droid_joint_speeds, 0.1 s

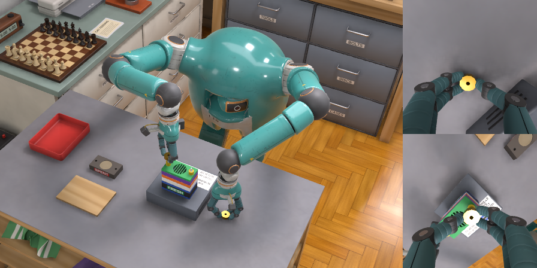R joints 131 48 -71 77 105 -105 -157, 548 -69 183, 1 0 -100, -78 -62 -1, 18, tips 0 -17 144, 12 19 146, -12 17 146. L joints 142 50 -121 85 123 -65 165, 576 127 17, 0 1 -100, 44 -90 -1, 17, tips 0 16 145, 12 -18 147, -12 -17 146. Torso joints 369. Base. Camera 1637 357 1366, -70 -21 -68, -32 95 3

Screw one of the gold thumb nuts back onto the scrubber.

[-0.05, 0.01, 0.00, 0.04, -0.03, 0.04, 0.00, 0.97, 0.000, 0.000, 0.000, 0.000, 0.000, 0.000, 0.000, 0.000, 0.000, 0.00, 0.00, 0.00, 0.00, 0.00, 0.00, 0.00, 0.98, 0.000, 0.000, 0.000, 0.000, 0.000, 0.000, 0.000, 0.000, 0.000, 0.000, 0.000, 0.000, 0.00]
